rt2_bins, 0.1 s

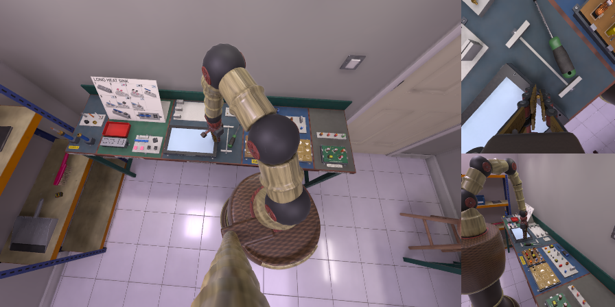R 522 126 39, 0 0 -100, -89 -45 0, 7. Base. Camera 34 178 1054, 34 -10 -93, -27 -96 0

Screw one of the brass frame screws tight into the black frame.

0 127 128 128 128 128 84 255 128 128 128
